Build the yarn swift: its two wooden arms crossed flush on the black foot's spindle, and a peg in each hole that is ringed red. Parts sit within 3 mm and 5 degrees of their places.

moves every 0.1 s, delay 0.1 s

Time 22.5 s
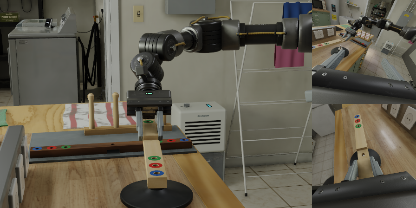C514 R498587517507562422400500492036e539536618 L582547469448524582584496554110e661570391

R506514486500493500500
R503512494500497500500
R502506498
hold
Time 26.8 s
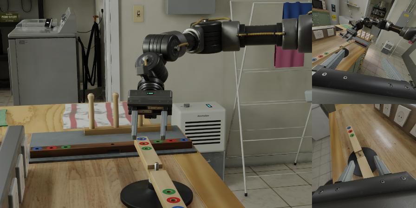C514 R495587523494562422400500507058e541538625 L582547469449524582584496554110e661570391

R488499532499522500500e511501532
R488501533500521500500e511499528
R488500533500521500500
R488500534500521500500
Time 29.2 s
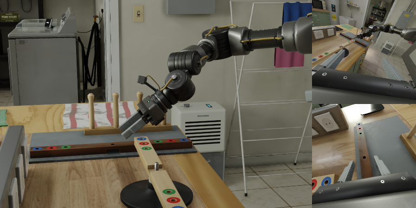C514 R476603582423562485481500598058e553545651 L582547469448524582584496554110e661570391

hold
hold
hold
R501511500500500500490
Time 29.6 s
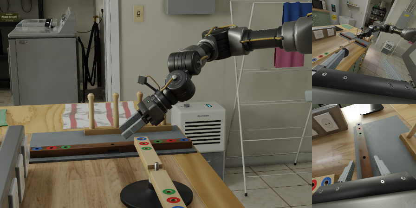C514 R476603582423562486482500598058e553546651 L582547469448524582584496554110e661570391

R501523500
R501528500
R500523500
R500513500
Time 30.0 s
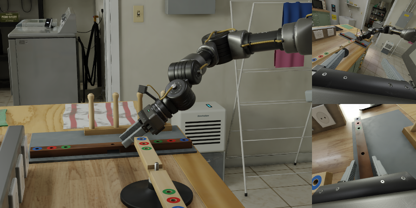C514 R476611582423562486482500598048e554549651 L582547469448524582584496554110e661570391

hold
R500500500
R500500500500500500460
R500500500500500500460
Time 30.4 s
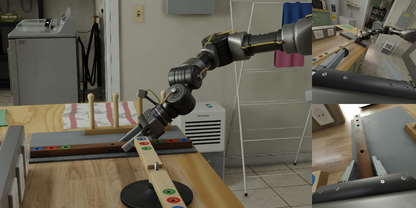C514 R476613582423562486482500598048e554551650 L582547469448524582584496554110e661570391

R500500500500500500460
R500500500500500500464
hold
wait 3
R500487500
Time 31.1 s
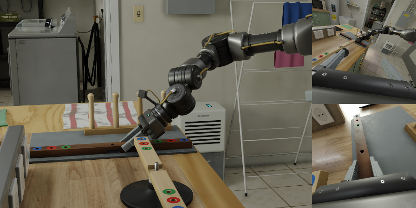C514 R476613582423562486482500598036e554551650 L582547469448524582584496554110e661570391

R500473500
R501455496
R505449491
R508451482
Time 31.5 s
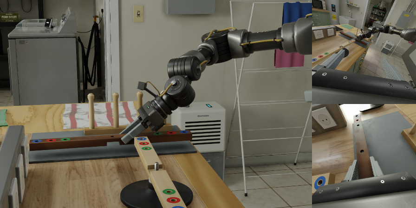C514 R476605581423562486482500598036e553547651 L582547469448524582584496554110e661570391

R511462472e485479478
R516477459
R520486449
R523494444
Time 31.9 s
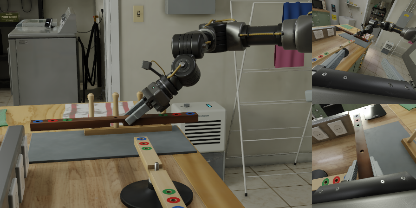C514 R480590572423562486482500598036e548539643 L582547469448524582584496554110e661570391

R524496442500499501500e480489440
R525499441e483477434
R525498442e486467430
R525498443e492463426
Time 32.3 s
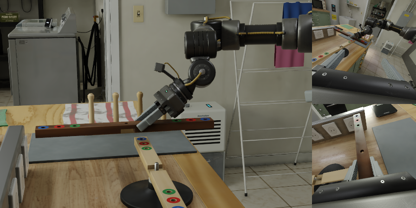C514 R489589550423562486482500598036e540535620 L582547469448524582584496554110e661570391

R525498444e499463425
R524499445e506465425
R524499445e513466426
R523503449e519470429
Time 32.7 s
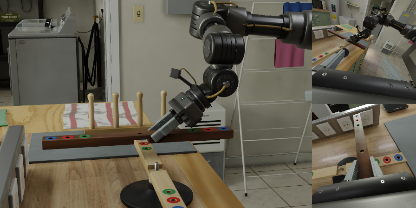C514 R499589528423562486482500598036e539521591 L582547469448524582584496554110e661570391

R521506454e523475435
R515511467e520486450
R509513479e512499470
R504511492e504506487
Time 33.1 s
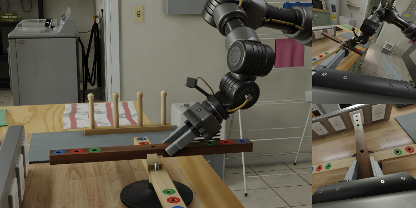C514 R507592509423562486482500598036e546511566 L582547469448524582584496554110e661570391

R501506499e500505497
R500502501e500501499
hold
hold
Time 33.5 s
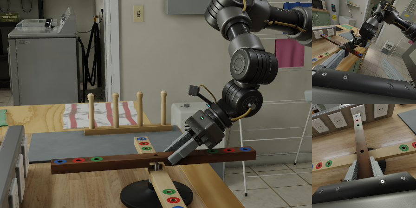C514 R507595508423562485481500598036e547513563 L582547469449524582584496554110e661570391

hold
hold
R500500501
R501502501
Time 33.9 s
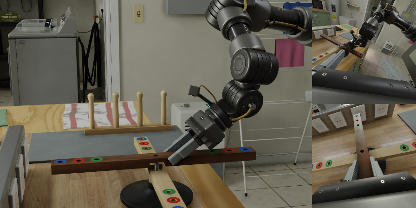C514 R507595507423562485481500598036e548513563 L582547469448524582584496554110e661570391

R501504500
R501505500
R500505500
R500505500
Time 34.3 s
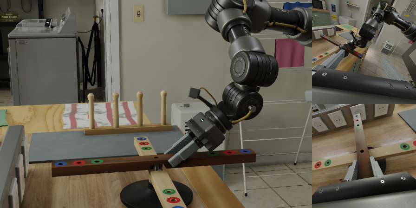C514 R508597507423562485481500598036e547514562 L582547469448524582584496554110e661570391

R501505500
R501506501
R500506501
R500506500
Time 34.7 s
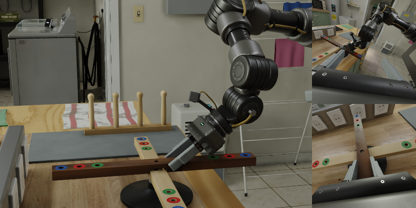C514 R508599507423562485481500598036e547516562 L582547469448524582584496554110e661570391

R500505500
R500505500
R500505500
R501504500
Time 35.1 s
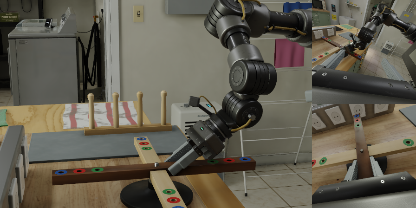C514 R508602507423562485481500598036e547518562 L582547469448524582584496554110e661570391

hold
hold
hold
R500500500500500500518
hold
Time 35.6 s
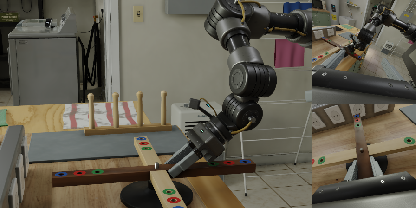C514 R508603507423562485481500598036e547519561 L582547469448524582584496554110e661570391

hold
hold
R500500501
hold
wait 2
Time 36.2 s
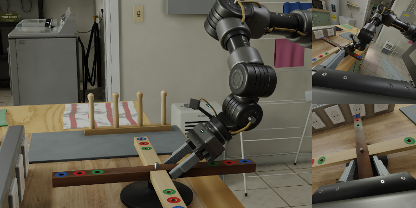C514 R508603507423562485481500598054e547519561 L582547469448524582584496554110e661570391

R503487501
R506473502
R508461507e505465506
R508460515500501500490e508457507
